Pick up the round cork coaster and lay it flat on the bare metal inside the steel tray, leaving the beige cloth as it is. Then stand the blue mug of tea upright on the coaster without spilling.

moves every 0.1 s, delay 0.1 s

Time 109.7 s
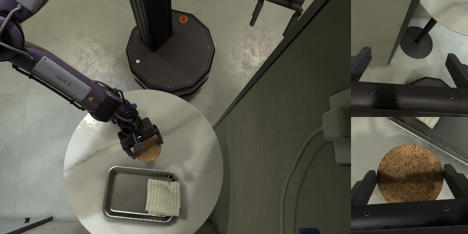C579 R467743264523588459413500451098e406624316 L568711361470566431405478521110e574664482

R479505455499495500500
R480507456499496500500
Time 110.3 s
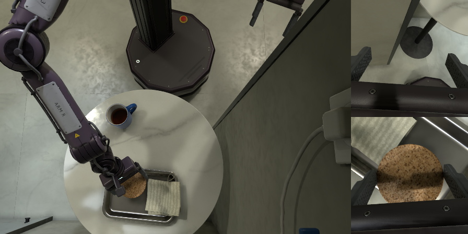C579 R454749234527588462418501443098e414637314 L568711361470566431405478521110e574664482

R493508487 L500500502
R496504495
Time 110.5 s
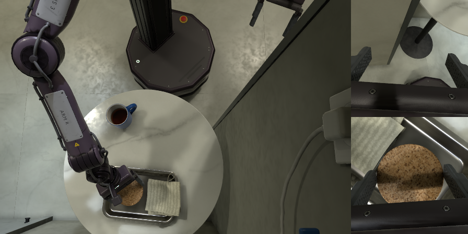C579 R452752228528588462419501441098e420642313 L568711361470566431405478521110e574664482

hold
hold
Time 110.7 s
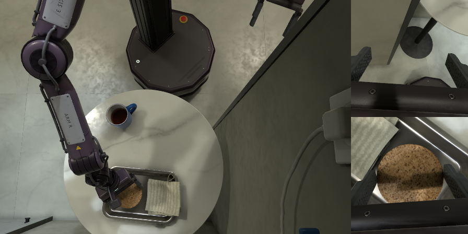C579 R451753226528588462419501442098e423644312 L569711361470566431405478521110e574664482

hold
R499505501
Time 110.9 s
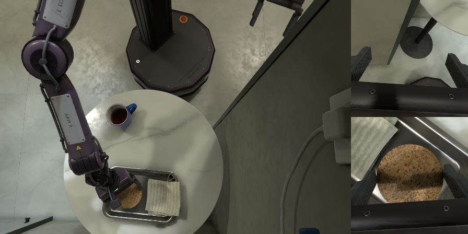C579 R451753226528588462419500442098e423644312 L568711361470566431405478521110e574664482

R499512502500500501500
R500514502
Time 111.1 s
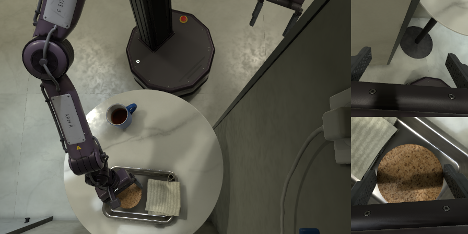C579 R450754226528588462419500442098e424645312 L568711361470566431405478521110e574664482

R500512501
R500510502
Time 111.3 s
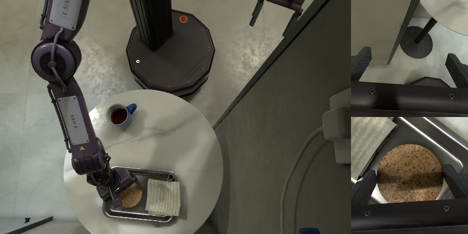C579 R451758226527588462419500442098e427647312 L568711361470566431405478521110e574664482

R500507502
hold
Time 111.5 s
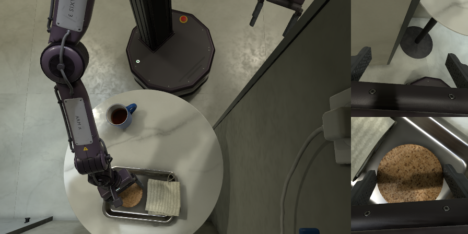C579 R451760227527588462419500442098e431650312 L568711361470566431405478521110e574664482

hold
hold
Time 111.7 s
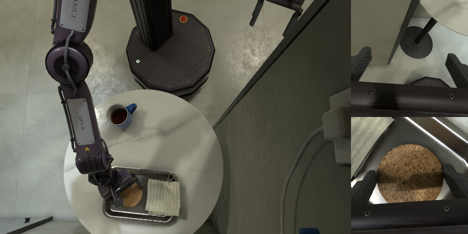C579 R451761226527588462419500442098e432650312 L568711361470566431405478521110e574664482

hold
R499499502500500500512
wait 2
R500499502
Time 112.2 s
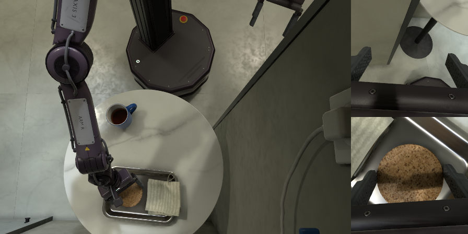C579 R450761226527588462419500442098e432650312 L568711361470566431405478521110e574664482

hold
hold
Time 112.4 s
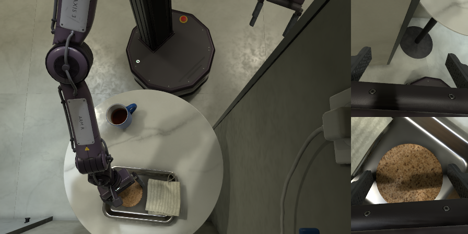C579 R450761226527588462419500442110e432650312 L568711361470566431405478521110e574664482

R501498502
R500493503
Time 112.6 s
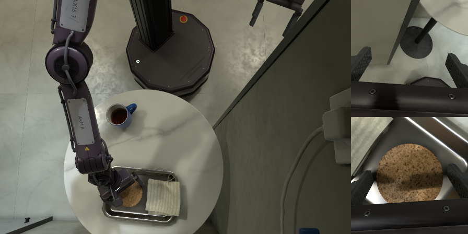C579 R450761227527588462419500442110e432650312 L568711361470566431405478521110e574664482

R499486505
R498480513500503500500
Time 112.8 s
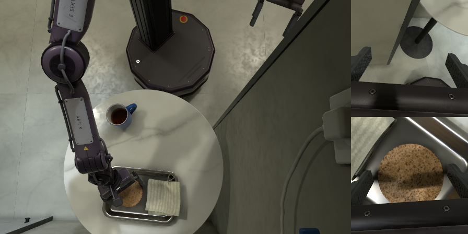C579 R450760227527588462419500442110e430650312 L569711361470566431405478521110e574664482

R497476521500507500500
R496474528500511500500
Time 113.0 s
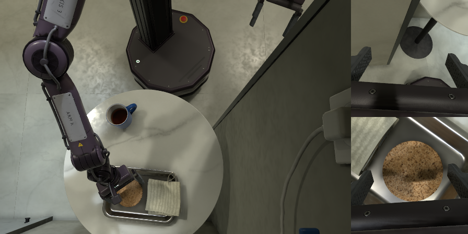C579 R450755230526589461417500445110e422645313 L568711361470566431405478521110e574664482

R497475535500514500500
R498478540500516500500
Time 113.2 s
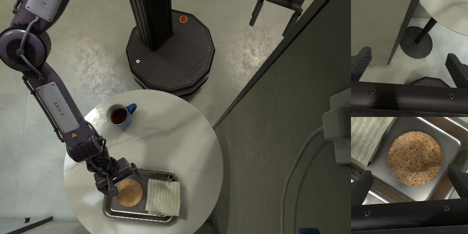C579 R448750237521589459412499453110e413638315 L568711361470566431405478521110e574664482

R498482540500517499500
R497485539500517499500
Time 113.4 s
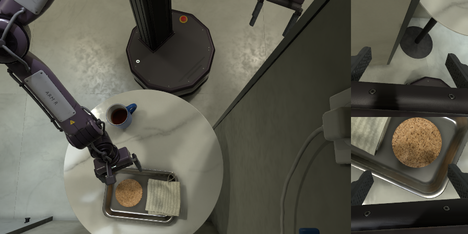C579 R448745246516589456407499464110e407629316 L568711361470566431405478521110e574664482

R496486539500517500500
R495487539500517500500
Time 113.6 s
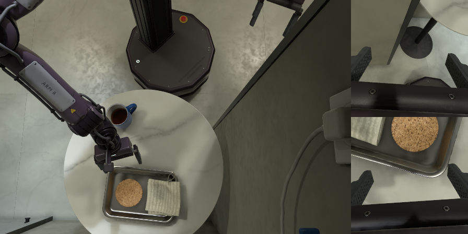C579 R447742254510588454403500477110e405621316 L569711361470566431405478521110e574664482

R495489538500517500500
R495490539500517500500
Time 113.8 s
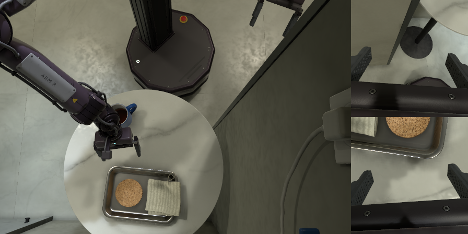C579 R446740262504588453400500490110e404615315 L568711361470566431405478521110e574664482

R495490540500517500500
R494490542500517500500
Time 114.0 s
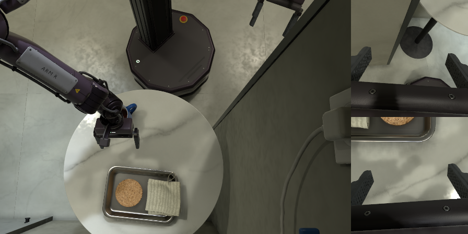C579 R445737271498588453400500503110e404611315 L568711361470566431405478521110e574664482

R494490544500517500500
R495491544500516500500
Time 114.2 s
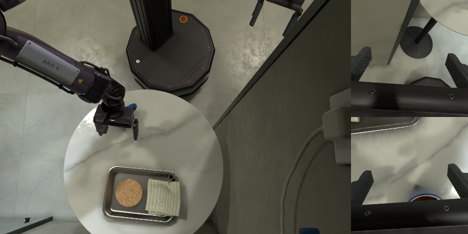C579 R443735280492588454401500517110e405609314 L568711361470566431405478521110e574664482

R495493542500514500500
R496496534500510500500
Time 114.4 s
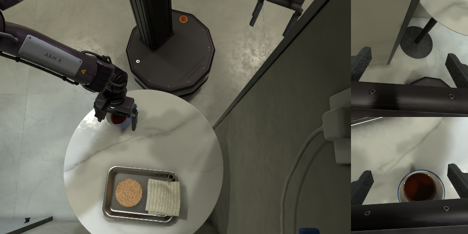C579 R442734289487588455404500528110e405607314 L568711361470566431405478521110e574664482

R498499523500505501500
R498500513
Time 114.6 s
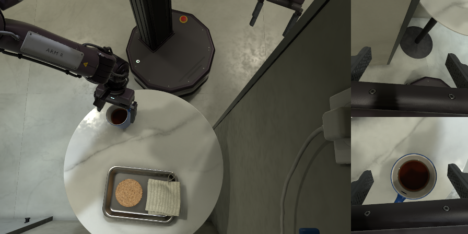C579 R441733296484588456406500534110e405607314 L568711361470566431405478521110e574664482

R499500506
R500500502500500500500
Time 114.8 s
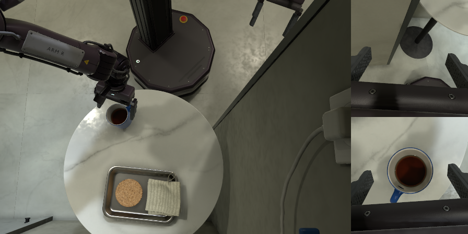C579 R441733298483588456406499535110e405608314 L568711361470566431405478521110e574664482

R500500501
hold
R499503500
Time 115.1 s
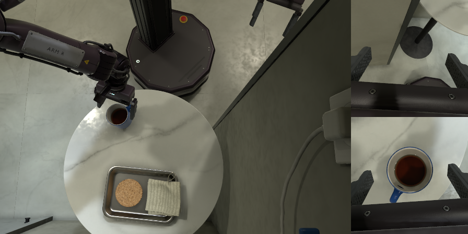C579 R441733298483588456406499535110e405608314 L568711361470566431405478521110e574664482

R498508497
R498517495
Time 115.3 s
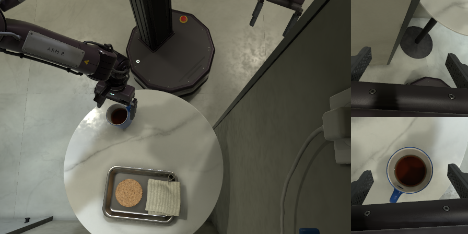C579 R441734298483588456406499535110e405609314 L568711361470566431405478521110e574664482

R497526493
R497528494
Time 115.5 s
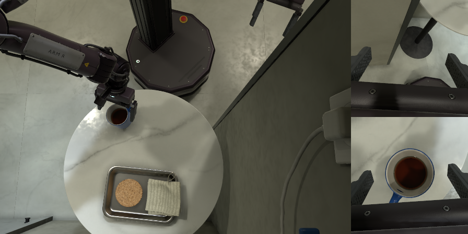C579 R441737296483588456406499535110e404612315 L569711361470566431405478521110e574664482

R498524497499500499500
R500518500
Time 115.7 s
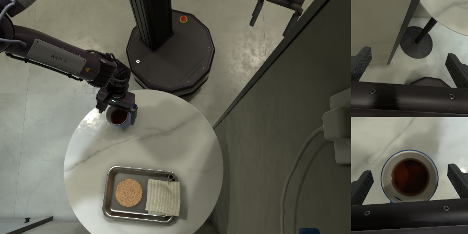C579 R440744295483588456406499535110e403618317 L568711361470566431405478521110e574664482

R500513501
R500508501500500500500
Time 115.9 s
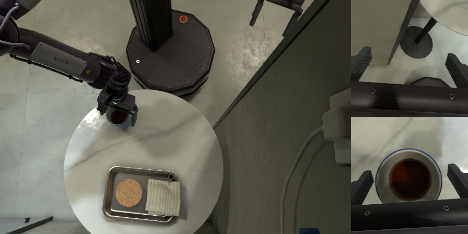C579 R440749294484588456406500535110e403623318 L568711361470566431405478521110e574664482

hold
hold
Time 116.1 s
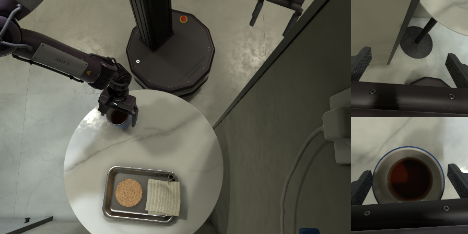C579 R440751294484588456406500535110e403625319 L568711361470566431405478521110e574664482

R500499501500500500460
R500499501500500500460
R500499501500500500460
hold
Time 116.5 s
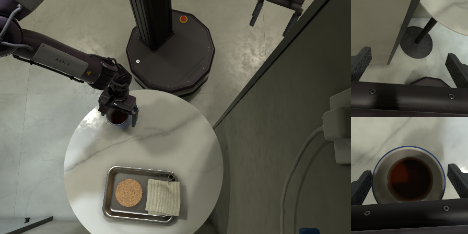C579 R440751294483588456406500535110e403625319 L568711361470566431405478521110e574664482

hold
R500499501500500500465
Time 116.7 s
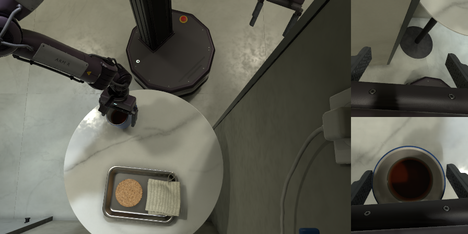C579 R440751294483588456406500535099e403625319 L568711361470566431405478521110e574664482

hold
hold
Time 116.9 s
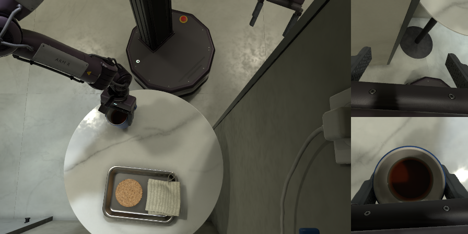C579 R440751294484588456406500535079e403625319 L568711361470566431405478521110e574664482

hold
R500496500
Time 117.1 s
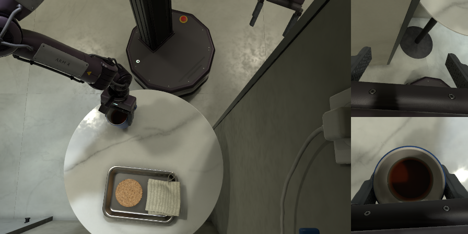C579 R440751294483588456406500535079e403625319 L568711361470566431405478521110e574664482

R500491499
R501485493
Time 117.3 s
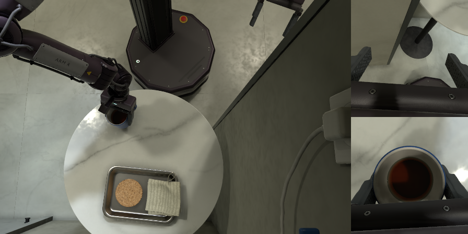C579 R440751294483588456406500535079e403624319 L568711361470566431405478521110e574664482

R502482485
R504480476
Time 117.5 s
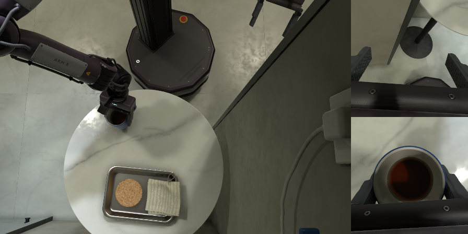C579 R440748293483588456406500535079e403622318 L568711361470566431405478521110e574664482

R504482468499499500500
R505485462
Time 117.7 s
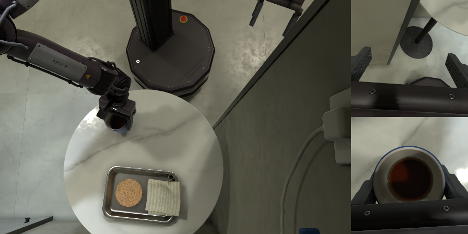C579 R441744288484588456406500535079e404619316 L568711361470566431405478521110e574664482

R505488460500499500500
R506490459
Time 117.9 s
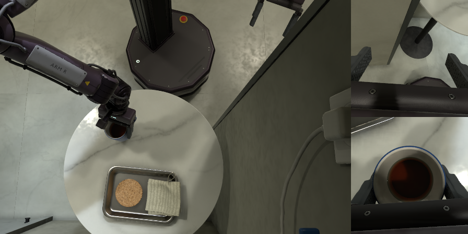C579 R442741279484588455406500534079e404617316 L568711361470566431405478521110e574664482

R506492459499499500500
R505494459499499500500
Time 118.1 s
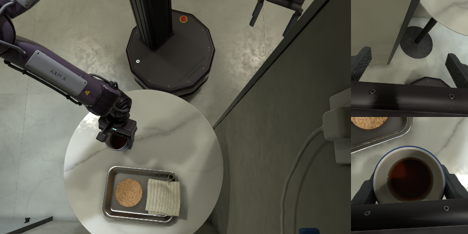C579 R443740269484588456406500533079e405619316 L568711361470566431405478521110e574664482

R505495459499499500500
R506495459
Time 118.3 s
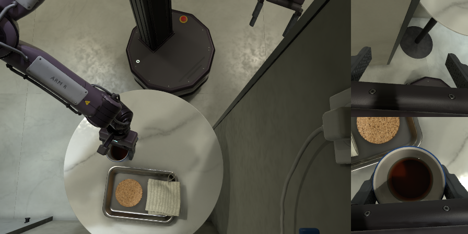C579 R444739260484588455405500533079e405622316 L568711361470566431405478521110e574664482

R506496459500499500500
R505498459500498500500
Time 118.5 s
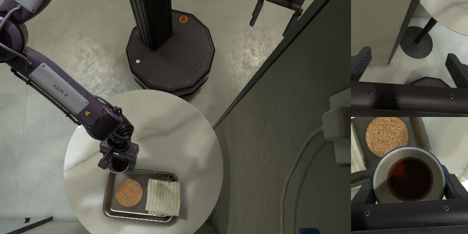C579 R445738250485588455405500532079e407627315 L568711361470566431405478521110e574664482

R505500460
R505501465
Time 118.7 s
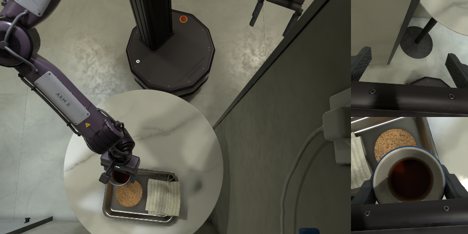C579 R447739241485588456405500531079e410633315 L568711361470566431405478521110e574664482

R505502471
R503503480
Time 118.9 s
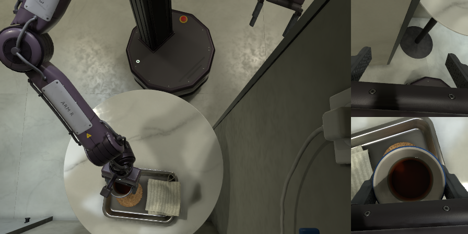C579 R448740232485588456405500530079e415638314 L568711361470566431405478521110e574664482

R502504489
R501502495499499500500
